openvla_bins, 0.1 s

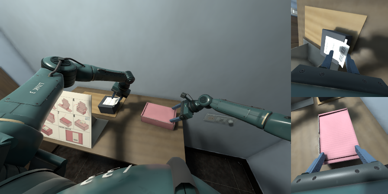R 178 110 626, -62 42 67, 32 -65 70, 95. L -207 12 687, -52 59 61, 84 49 25, 38. Base. Camera 570, 0 -76 -65

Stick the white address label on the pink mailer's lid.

128 128 128 128 128 128 221 128 128 128 127 128 128 88 128 128 128
